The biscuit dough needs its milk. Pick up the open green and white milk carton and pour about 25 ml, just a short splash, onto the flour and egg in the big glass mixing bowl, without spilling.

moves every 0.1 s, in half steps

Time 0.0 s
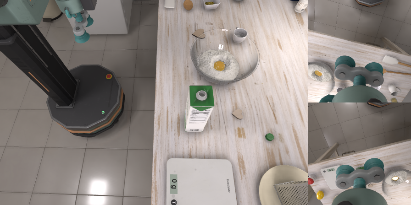C563 R456583341500600500504500600040e405514393 L476596438500600500504500600040e417520485

hold
R504506499503502497500 L500500500
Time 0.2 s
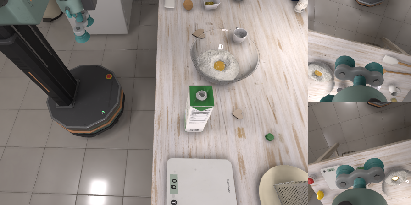C563 R456584341500600500504500600040e404514393 L477596438500600500504500600040e417520485

R510518497505506493500
R521532493510510490500
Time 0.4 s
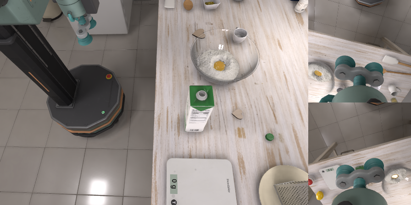C563 R457586341503600502507498600040e405514392 L476596438501600500504500600040e417520485

R531544490516516484500
R537554488519520479500
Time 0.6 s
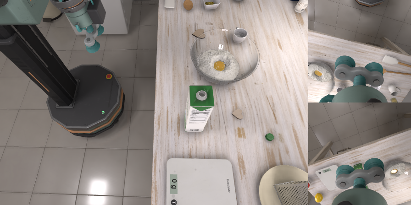C563 R461591340509599508513491599040e407514388 L476596438501600500504500600040e417520485

R539558488519522476500
R539560488521522475500
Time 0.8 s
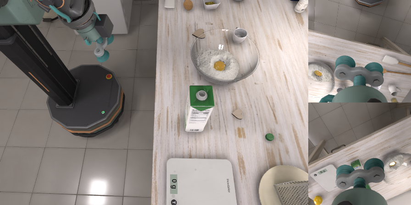C563 R465598338518597514519482596040e409515382 L477596437501600500504500600040e417520485

R539560488521522475500
R539560488521522475500
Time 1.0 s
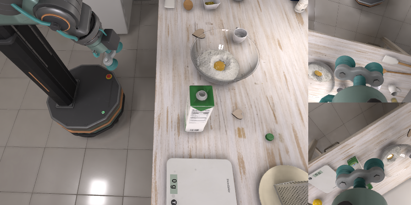C563 R470604337528594520525473593040e411517376 L476596438501600500504500600040e417520485

R539558488522524474500
R539556488522524474500
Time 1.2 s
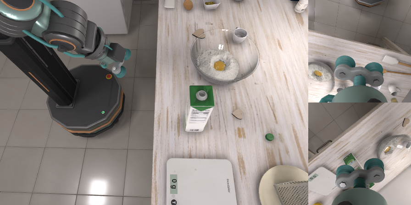C563 R474611336538589525530463588040e413519369 L477596438501600500504500600040e417520485

R537554488521524475500e523530440
R535554489521524475500e523534440
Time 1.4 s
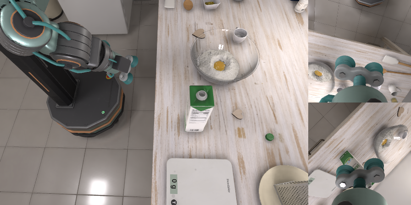C563 R478616335548583528534453582040e416522363 L476596437501600500504500600040e417520485

R536552491522524474500e519536435
R535550489522522474500e516540432
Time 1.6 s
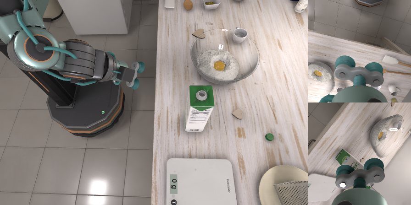C563 R481621334555578530535446576040e418526356 L477596438501600500504500600040e417520485

R532550489521522475500
R532550489521524475500
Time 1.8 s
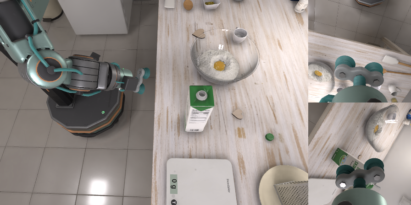C563 R484626333564570531536437569040e420530349 L477596437501600500504500600040e417520485

R531548490522524474500
R531544490522524474500
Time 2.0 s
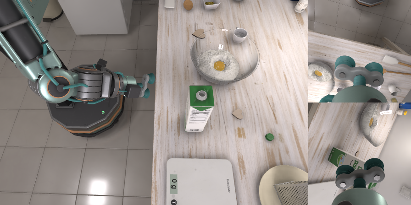C563 R488633332575559530535426558040e421536342 L477596438501600500504500600040e417520485

R529544491522522474500
R529544491521522475500
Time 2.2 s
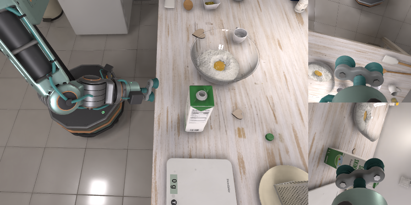C563 R492638331582550528533419549040e423543335 L476596438501600500504500600040e417520485

R528542490521524475500
R526540491524524475500
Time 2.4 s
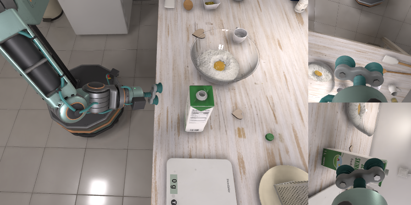C563 R495642330588541524529413539040e424550329 L477596437501600500504500600040e417520485

R525538492524524475500
R525536492521522475500
